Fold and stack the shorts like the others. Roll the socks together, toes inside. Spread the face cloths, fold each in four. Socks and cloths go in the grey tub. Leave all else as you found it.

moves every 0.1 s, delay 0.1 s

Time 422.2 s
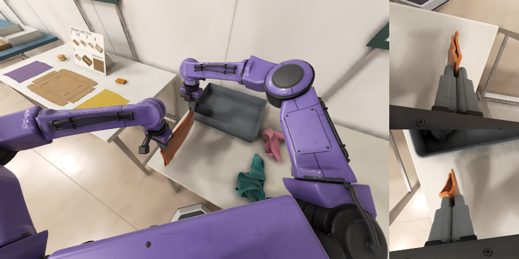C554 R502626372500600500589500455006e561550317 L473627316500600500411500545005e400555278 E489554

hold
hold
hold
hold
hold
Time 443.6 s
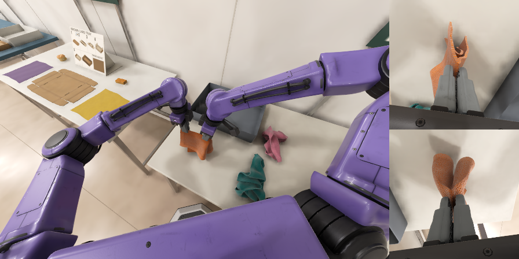C554 R518625327487599506459500409008e593528299 L496625337513599494541500591006e421582292 E489554

hold
hold
hold
hold
hold
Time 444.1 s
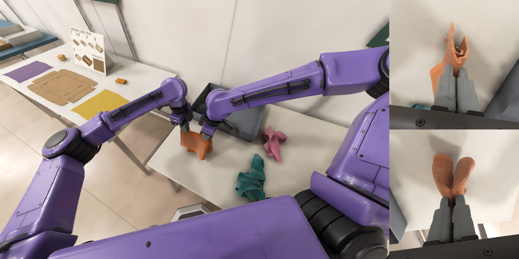C554 R518625327487599506459500409008e593528299 L496625337513599494541500591006e421582291 E489554

hold
R500495500498500496500 L500498500498500497500
R499491500497500492500 L500496500496500493500
R499485500495500489500 L500494500495500489500
R499482500495500488500 L500493499495500488500
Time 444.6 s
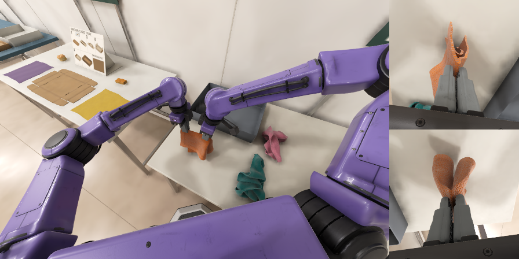C554 R518623327492600503459500409008e588526299 L496624337517598492541500591006e419583291 E489554

R499480500494500488500 L500493499495500488500e492511495
R500480499494500488500 L502493499494500488500e495512496
R500482499494500488500 L502494499494500488500
R500483499494500488500 L502495499494500487500
R499483500494500487500 L503495499494500487500
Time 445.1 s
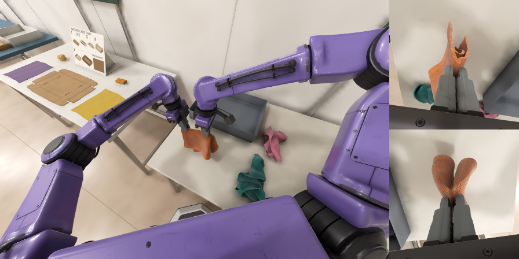C554 R518616327509599495459500409008e579522298 L496622337534593485541500591006e417587289 E489554

R499484500494500487500 L503495498494500487500
R500485500494500487500 L504496498494500487500
R501487500494500487500 L504497498494500487500
R501488500495500488500 L505498498495500488500
R500489500495500489500 L504499498496500489500
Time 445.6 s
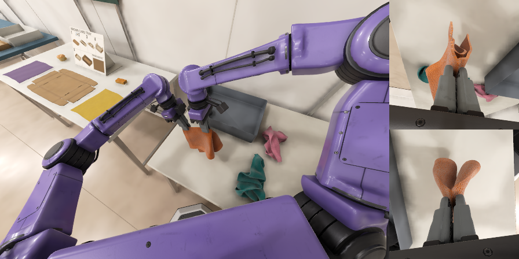C554 R518609327527595487459500409008e568520298 L498620336550583477541500591006e415592287 E489554

R500489500496500490500 L505499498496500490500
R500490500496500490500 L505499498496500491500e501513496
R500491500496500491500 L505499497496500491500
R500492500496500491500 L505500497496500491500
R500494500496500491500e483503502 L504500498496500491500
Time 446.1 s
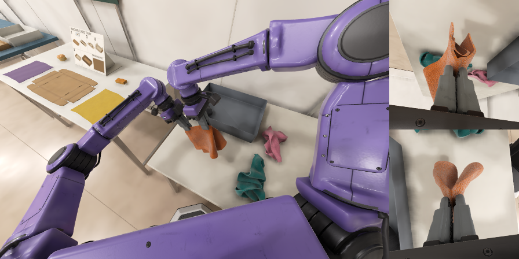C554 R518605327540590482459500409008e560520298 L500619335561574473541500591006e415596286 E489554

R500495500496499491500 L503500499496500492500
L502500499497500494500
hold
hold
hold
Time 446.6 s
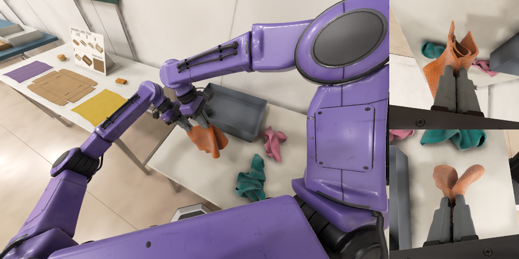C554 R518604327548585478459500409008e555521298 L501620335568567470541500591006e416599285 E489554

hold
hold
hold
hold
hold
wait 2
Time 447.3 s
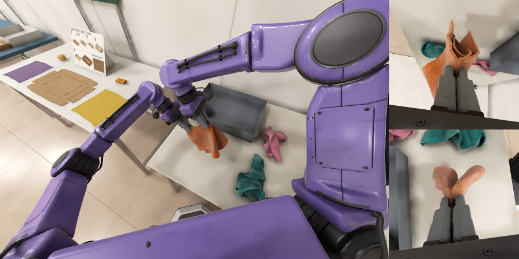C554 R518604327548585478459500409008e555521298 L501620335568567470541500591006e415599285 E489554

hold
hold
hold
hold
hold
hold
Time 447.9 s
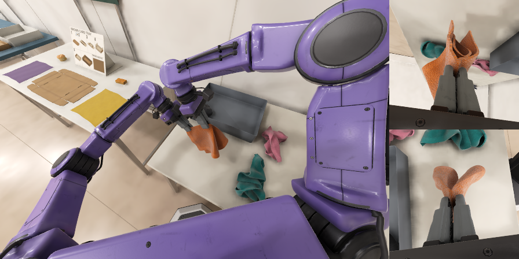C554 R518604327548585478459500409008e555521298 L501620335568567470541500591006e415599285 E489554

hold
hold
R500500499498501496500 L502501499498500497500
R500500499497501493500 L504504498497500493500
R500500500496500490500 L506506497496500491500
R500500500495500490500 L507508497495500490500
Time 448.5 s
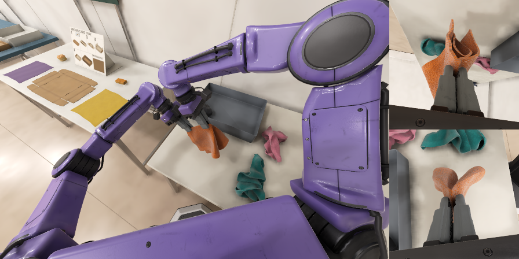C554 R518604327553581476459500409008e551522299 L502621334571562468541500591006e416601284 E489554

R500500500495500489500 L508508496495500490500
R500500500495500489500 L508508496495500489500
R500500500495500489500 L507506497495499489500
R500500499496500490500 L505505498496499490507
R500500499497499493500 L503503498497500493500
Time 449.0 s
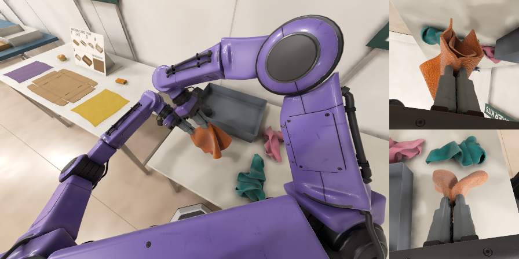C554 R518604327564571470459500409008e542526299 L505624333580549464541500591006e417607282 E489554

hold
hold
hold
hold
hold
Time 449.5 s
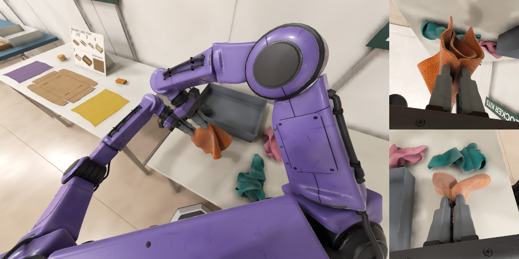C554 R518604327567568470459500409008e540527298 L505624333581546463541500591013e418608281 E489554

hold
hold
hold
hold
hold
